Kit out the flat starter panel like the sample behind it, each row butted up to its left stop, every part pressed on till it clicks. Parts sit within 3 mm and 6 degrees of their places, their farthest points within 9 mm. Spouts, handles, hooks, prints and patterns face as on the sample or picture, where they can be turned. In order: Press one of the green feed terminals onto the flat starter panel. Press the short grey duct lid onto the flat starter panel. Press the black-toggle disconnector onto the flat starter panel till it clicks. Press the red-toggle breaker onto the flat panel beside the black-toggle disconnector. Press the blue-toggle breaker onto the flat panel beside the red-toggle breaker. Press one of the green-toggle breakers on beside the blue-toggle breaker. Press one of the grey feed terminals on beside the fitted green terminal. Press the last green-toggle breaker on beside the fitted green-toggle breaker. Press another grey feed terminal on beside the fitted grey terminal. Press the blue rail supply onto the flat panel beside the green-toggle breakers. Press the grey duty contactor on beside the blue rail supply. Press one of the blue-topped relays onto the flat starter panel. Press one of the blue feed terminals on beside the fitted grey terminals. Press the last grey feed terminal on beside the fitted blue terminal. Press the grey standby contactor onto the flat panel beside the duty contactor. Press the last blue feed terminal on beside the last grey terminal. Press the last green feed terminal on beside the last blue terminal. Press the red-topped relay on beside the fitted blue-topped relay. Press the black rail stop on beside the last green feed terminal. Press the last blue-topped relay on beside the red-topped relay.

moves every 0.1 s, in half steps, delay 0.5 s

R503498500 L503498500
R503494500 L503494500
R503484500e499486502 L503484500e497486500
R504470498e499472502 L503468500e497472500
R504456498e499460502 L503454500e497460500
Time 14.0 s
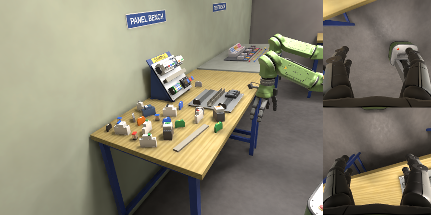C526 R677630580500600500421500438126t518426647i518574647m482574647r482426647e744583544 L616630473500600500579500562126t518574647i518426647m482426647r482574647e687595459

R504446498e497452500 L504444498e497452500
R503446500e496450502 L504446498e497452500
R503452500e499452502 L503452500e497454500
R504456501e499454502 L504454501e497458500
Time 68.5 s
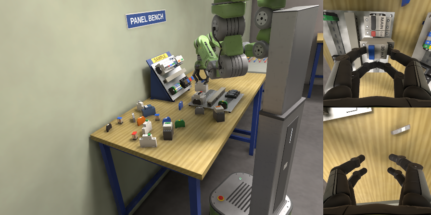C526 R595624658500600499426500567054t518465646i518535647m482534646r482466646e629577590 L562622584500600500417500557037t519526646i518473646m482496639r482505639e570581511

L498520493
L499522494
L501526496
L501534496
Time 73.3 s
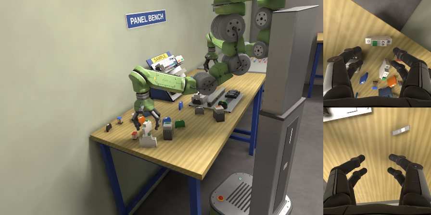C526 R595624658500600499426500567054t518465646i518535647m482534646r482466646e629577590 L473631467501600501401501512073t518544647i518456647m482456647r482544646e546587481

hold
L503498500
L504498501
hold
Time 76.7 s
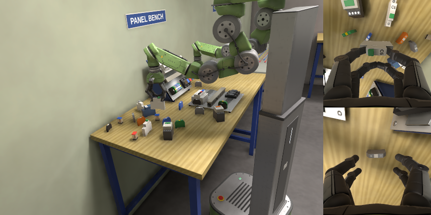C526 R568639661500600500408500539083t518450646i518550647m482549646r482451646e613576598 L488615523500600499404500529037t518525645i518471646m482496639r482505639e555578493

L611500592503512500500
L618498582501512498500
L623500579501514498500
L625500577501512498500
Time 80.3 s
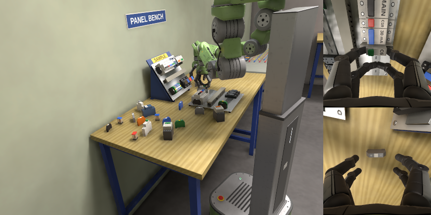C526 R568639661500600500408500539083t518450646i518550647m482549646r482451646e613576598 L565633590500600499417500556037t518524645i518471646m482496639r482505639e571582514

L498536493500500500500t499456474i500561459
hold
hold
hold
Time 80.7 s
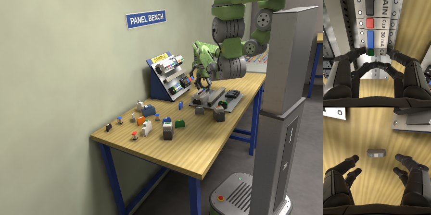C526 R568639661500600500408500539083t518450646i518550647m482549646r482451646e613576598 L565637590500600500417500556037t519524645i518471646m482496639r482505639e571584513

R499532502t500504500i500497500m500497500r500503500 L500516493t500466483i500551475m500528481r500472481
R502562501t500510500i500492500m500491500r500509500 L502500491t500488496i500521496m500511495r500489495
R503558500t500513500i500488500m500487500r500513500 L500498493t500501500i500500501m500501500r500500501
R501528498t500509500i500488500m500488500r500512500 Lt500501500m500499500r500501500
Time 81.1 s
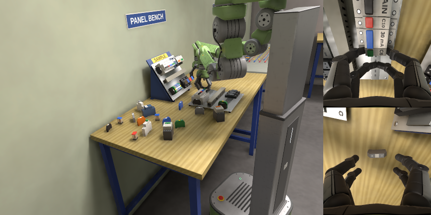C526 R568639661500600501408500539083t518450646i518550647m482549646r482451646e613576599 L565637590499600500417499556037t519523644i518470644m482496639r482505639e571585514

Rt500508500i500488500m500488500r500512500 Lt500501500i500499500m500499499r500501499
R502500494t500511500i500488500m500488500r500512500 L500496493t500502500m500499499r500501499
Rt500511500i500488500m500488500r500512500 L499480494t500505500i500496500m500492501r500508501
Rt500508498i500487497m500490498r500510498 L500460497t500512501i500491501m500478505r500522505
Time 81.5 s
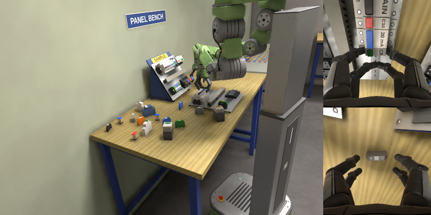C526 R568645661501600500408501539076t518455646i518547647m482546646r482454646e613578599 L565637590500600499417500556038t518524645i518469645m482495640r482505640e571584514

Rt500525491i500461485m500469487r500531487 L501450498i500492501m500476506r500523506
R501498498t500540480i500442466m500453470r500547470 L501452498t500505501i500496501m500481504r500519504
R501486498t500545477i500439461m500457469r500543469 L501468498t500499501i500501501m500489502r500510502
R501468496t500548474i500436457m500467476r500532476 Li500503500r500506501
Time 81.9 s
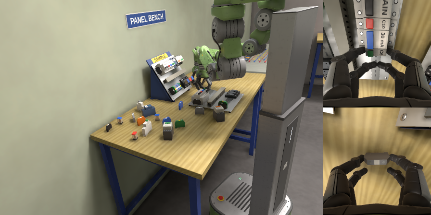C526 R568649661500600500408500539052t518466647i518535647m482531646r482469646e613579599 L565637589500600500417500556044t518527645i518467645m482493640r482508640e571584513

R501438496m500468478r500532478 L501498496t500499500i500504500
R500418497t500547475m500468477 Lm500498500
R501426498r500532476
R501452498
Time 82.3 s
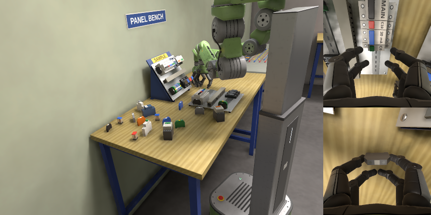C526 R568649661500600500408500539049t518468646i518533647m482505638r482495638e613579599 L565628589500600500417500556062t518538646i518459646m482470646r482530646e571580513

R500476497
hold
hold
hold
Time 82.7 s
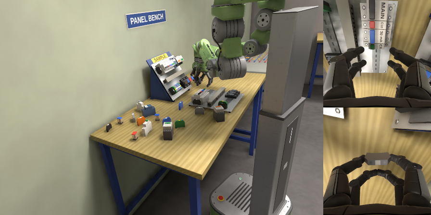C526 R568639661500600501408500539048t518469646i518534646m482505639r482495639e614576598 L565627589500600500417500556057t518536646i518463647m482465646r482536647e571579513

B500501499
B496506494
B488517485
B479529474
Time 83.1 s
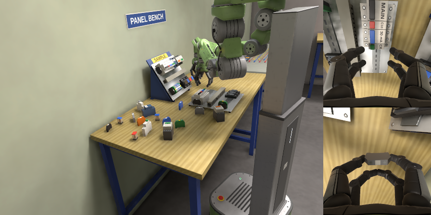C526 R568632661500600500408500539048t518469646i518534646m482505639r482495639e613574598 L565627589500600500417500556057t518536646i518463647m482464646r482536647e571579513

B473540464
B468548458
B465553454
B464554453
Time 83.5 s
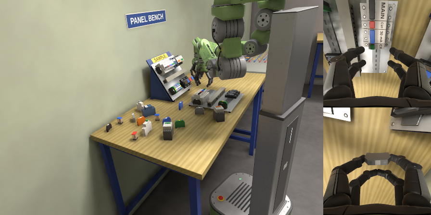C526 R569633661500600500408500540048t518469646i518534646m482505639r482495639e614574598 L565627589500600500418500557057t518536646i518463647m482464646r482536647e571579513

B467551455
B471545460
R502502507499500502500 B477535468
B484524478
